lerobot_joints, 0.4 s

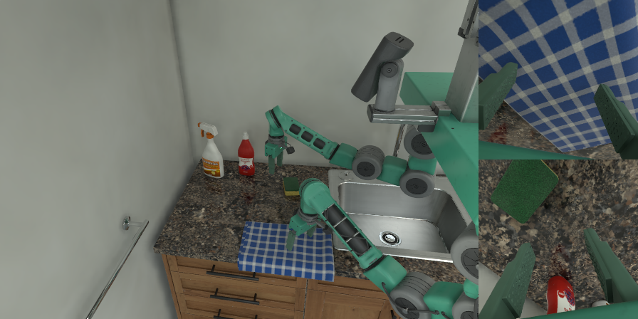R joints 18 -5 88 29 121 147 -54, 488 -400 114, 0 0 -100, 41 91 0, 58. L joints -40 -14 53 78 128 137 126, 371 -75 34, 14 -11 -99, 67 74 1, 94. Torso joints 319. Base. Camera 390 763 912, 18 -82 -54, -98 -19 -5
{"right_j1.pos": 18.4, "right_j2.pos": -4.9, "right_j3.pos": 87.8, "right_j4.pos": 29.4, "right_j5.pos": 120.7, "right_j6.pos": 146.7, "right_j7.pos": -53.6, "right_grip.pos": 56, "left_j1.pos": -40.2, "left_j2.pos": -14.2, "left_j3.pos": 53.2, "left_j4.pos": 78.5, "left_j5.pos": 127.5, "left_j6.pos": 137.4, "left_j7.pos": 125.7, "left_grip.pos": 90, "t1.pos": 318.9, "forward.pos": 0.0, "left.pos": 0.0, "turn_left.pos": 0.0}

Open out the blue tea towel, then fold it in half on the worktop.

{"right_j1.pos": 18.4, "right_j2.pos": -5.0, "right_j3.pos": 88.1, "right_j4.pos": 29.2, "right_j5.pos": 121.0, "right_j6.pos": 146.4, "right_j7.pos": -68.4, "right_grip.pos": 56, "left_j1.pos": -38.2, "left_j2.pos": 1.0, "left_j3.pos": 52.3, "left_j4.pos": 60.6, "left_j5.pos": 128.4, "left_j6.pos": 138.0, "left_j7.pos": 107.1, "left_grip.pos": 56, "t1.pos": 318.8, "forward.pos": 0.0, "left.pos": 0.2, "turn_left.pos": 0.0}
